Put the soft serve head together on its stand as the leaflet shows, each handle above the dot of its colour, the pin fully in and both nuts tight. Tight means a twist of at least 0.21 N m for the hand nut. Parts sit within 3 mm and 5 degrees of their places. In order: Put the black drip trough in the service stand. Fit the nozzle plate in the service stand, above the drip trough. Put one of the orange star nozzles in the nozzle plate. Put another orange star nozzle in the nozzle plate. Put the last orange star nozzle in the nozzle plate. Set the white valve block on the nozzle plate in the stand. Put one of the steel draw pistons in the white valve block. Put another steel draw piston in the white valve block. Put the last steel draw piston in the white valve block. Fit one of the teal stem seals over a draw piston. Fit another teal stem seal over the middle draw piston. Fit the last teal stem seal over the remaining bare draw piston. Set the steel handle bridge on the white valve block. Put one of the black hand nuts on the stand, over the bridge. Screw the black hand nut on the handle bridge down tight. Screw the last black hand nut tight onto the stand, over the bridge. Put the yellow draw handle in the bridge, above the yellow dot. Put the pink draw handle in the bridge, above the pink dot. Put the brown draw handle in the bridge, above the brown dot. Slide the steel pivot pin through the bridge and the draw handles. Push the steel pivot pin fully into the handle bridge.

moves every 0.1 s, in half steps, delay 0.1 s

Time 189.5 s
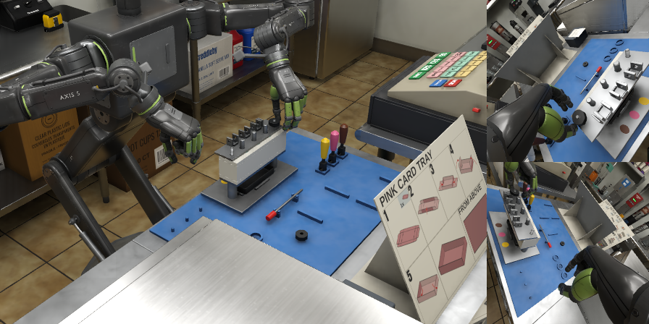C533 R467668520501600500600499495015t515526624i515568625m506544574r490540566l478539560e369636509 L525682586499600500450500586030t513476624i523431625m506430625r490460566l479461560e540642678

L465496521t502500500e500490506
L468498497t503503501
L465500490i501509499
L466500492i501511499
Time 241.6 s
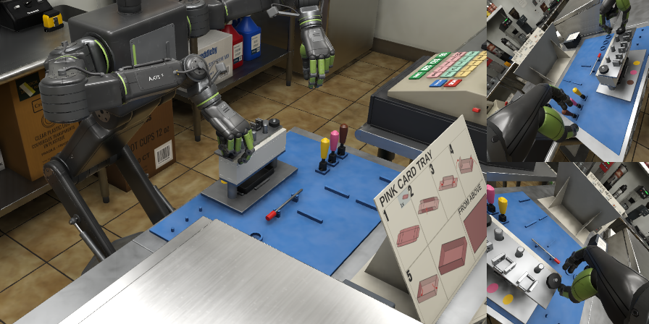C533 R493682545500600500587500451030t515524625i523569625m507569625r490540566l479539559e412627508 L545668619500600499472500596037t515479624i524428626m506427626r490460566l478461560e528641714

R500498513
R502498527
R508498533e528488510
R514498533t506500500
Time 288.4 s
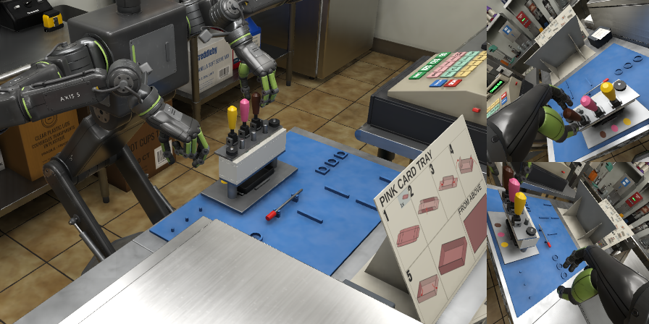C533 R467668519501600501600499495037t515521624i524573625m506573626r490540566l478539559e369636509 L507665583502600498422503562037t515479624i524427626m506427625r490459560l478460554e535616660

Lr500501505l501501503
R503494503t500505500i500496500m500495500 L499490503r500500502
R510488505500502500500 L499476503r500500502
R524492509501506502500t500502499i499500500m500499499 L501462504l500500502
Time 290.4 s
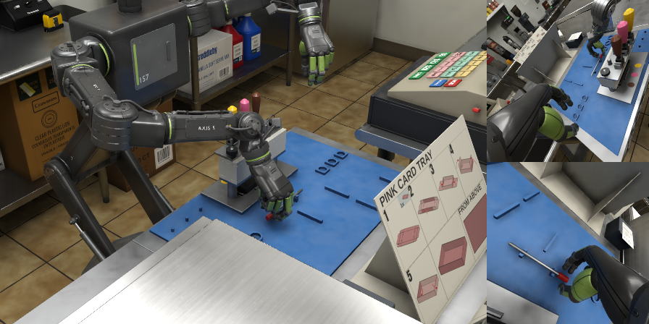C533 R516712531486598511578518440027t515526624i523568626m506568625r490540566l479539559e432646514 L545667619499600500470500595037t515479624i524427626m506427625r490460566l478461559e528637714

L499506503e498492501
R498498501 L500498500500500500500e500496500
Le501500497
hold
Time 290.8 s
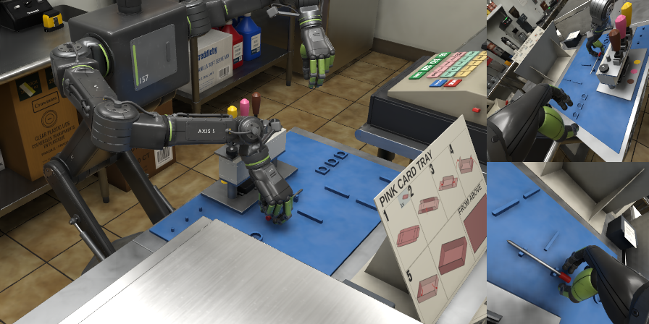C533 R516714531487599511578517440027t515526624i523568626m506568625r490540566l479539559e432646514 L545669619500600500471500596037t515479624i524427626m506427625r490460566l478461559e527637715

L496496499
hold
R495498497
hold
hold
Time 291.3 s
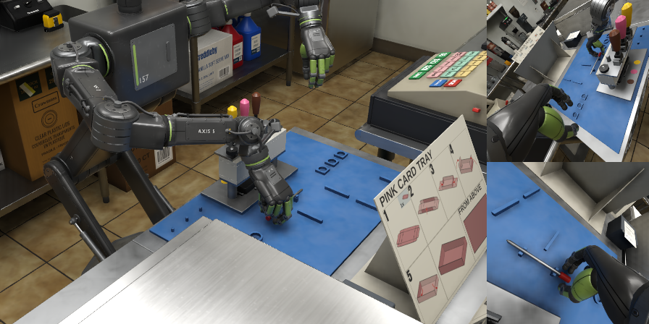C533 R516714531487599511578517440027t515526624i523568626m506568625r490540566l479539559e432646514 L545668619500600500471500596037t515479624i524427626m506427625r490460566l478461559e527637715

hold
R498500501
R498504501501500497500t500505500i500494500m500495500
hold
R497500499t500505500i500494500m500494500
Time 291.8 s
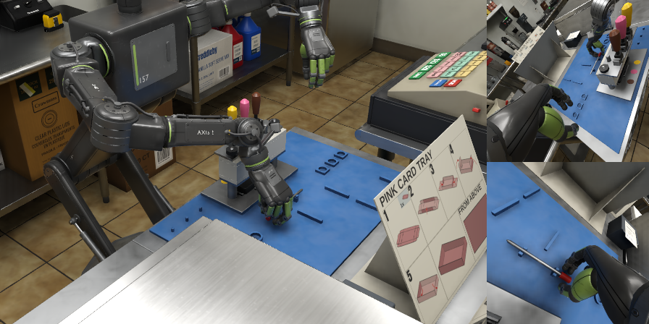C533 R516715531487599511578517440022t515528624i523565626m506565626r490540566l479539559e432647514 L545668619500600500471500596037t515479624i524427626m506427625r490460566l478461559e527637715

Rt500504500i500494500m500495500
Ri500494500m500495500
Rt499504500i500494500m500494500
Rt499499500i500499499m500494499
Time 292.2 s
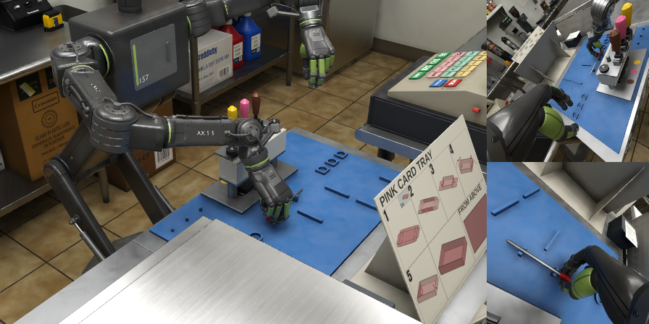C533 R516715531488599511578517440012t515532624i524559626m506559626r490540566l479539559e432647514 L545668619500600500471500596037t515479624i524427626m506427625r490460566l478461559e527637715

Rt500504499i500497499m500498499
Rt501512496i499493497m500496497r500500498l500500498
Rt502520494i498490497m500493496r500500497
Rt502521493i498490497m500492496r500500497l501500497
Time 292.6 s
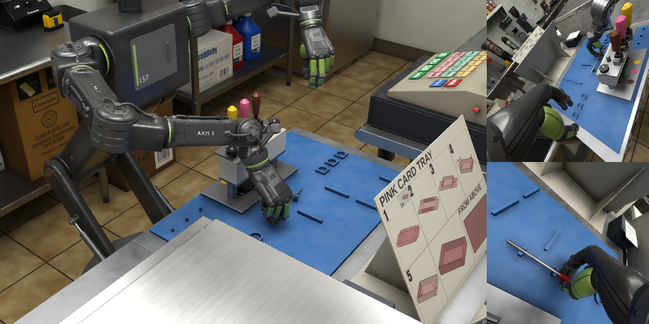C533 R516715531488599511578517440010t515532624i524557625m506557625r490540565l479539558e432647514 L545668619500600500471500596037t515479624i524427626m506427625r490460566l478461559e527637715

Ri498489496m499491496r500500497
R498496501r500500497l501501497
R498482501r500500497
R496464499r500500497l500500498
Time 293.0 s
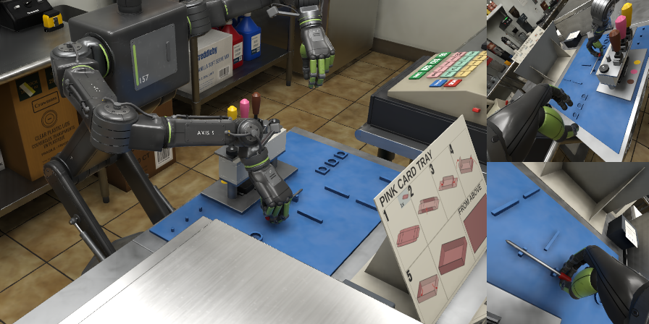C533 R516714531488599511578517440009t515533624i524557626m506557625r490540561l479540555e432647514 L545668619500600500471500596037t515479624i524427626m506427625r490460566l478461559e527637715

R489442499497500499500r500501497l500500498
R480424498497500497500
R465414494496500495500
R447412491496500495500r499501498l500501499
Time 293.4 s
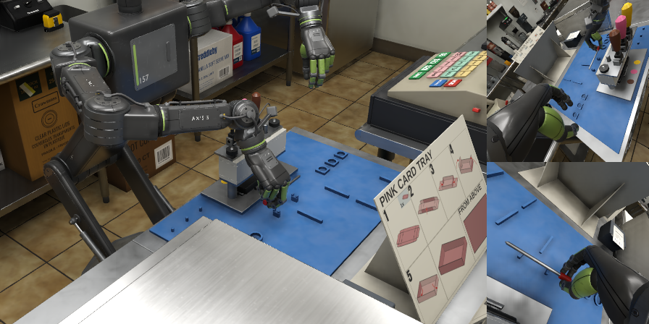C533 R514701531489599510579514440009t515533624i524557626m506557625r490541558l479540553e429642513 L545668619500600500471500596037t515479624i524427626m506427625r490460566l478461559e527637715

R432418492498500494500e433458479
R422428491498500494500
R410440488496500495500t503520493r500502499l500501499
R406448487496502495500
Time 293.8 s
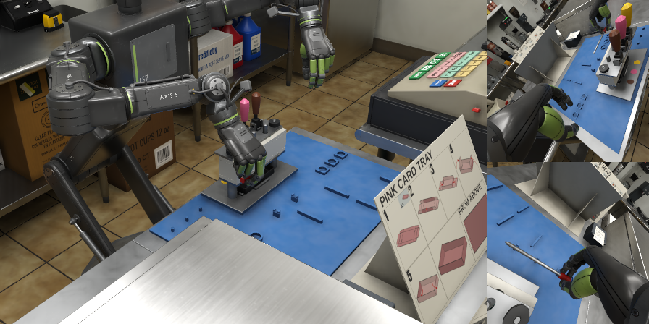C533 R499685529494600507579509439009t515533624i524556626m506557625r490542556l478541552e414633508 L545668619500600500471500596037t515479624i524427626m506427625r490460566l478461559e527637715

R402454488496500495500
R402462488496500495500
R407470491498500494500
R415480497499500496500
